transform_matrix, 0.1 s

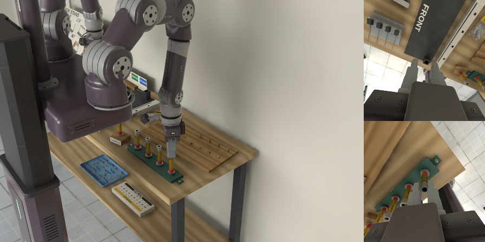R 300 -133 854, 0 0 -100, -49 -87 0, 16. L 320 421 982, 0 0 -100, 34 -94 0, 27. Base. Camera -435 -1180 1749, 51 69 -52, 80 -60 0
right matrix: 0.873 -0.487 -0.004 0.300 -0.487 -0.873 -0.001 -0.133 -0.003 0.003 -1.000 0.854; gripper: 0.016
left matrix: 0.941 0.339 -0.003 0.320 0.339 -0.941 -0.001 0.421 -0.004 0.000 -1.000 0.982; gripper: 0.027
base: 0.000 0.000 0.000

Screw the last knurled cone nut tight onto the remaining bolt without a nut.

right matrix: 0.557 -0.830 0.002 0.300 -0.830 -0.557 0.005 -0.133 -0.004 -0.004 -1.000 0.854; gripper: 0.000
